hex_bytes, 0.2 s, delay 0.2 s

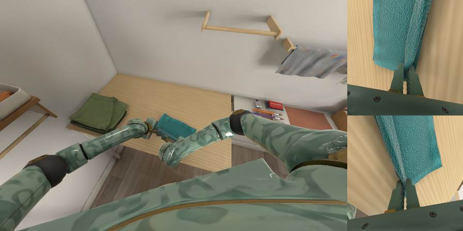R 57 624 243, 32 81 49, 47 -59 66, 6. L -104 628 355, 32 82 48, -47 58 -67, 8. Base. Head -14 54. Camera 1458, 0 81 58, 100 0 0

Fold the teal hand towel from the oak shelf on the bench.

800800800800800800CC97FB7F97FC800800800CD6800800800800800
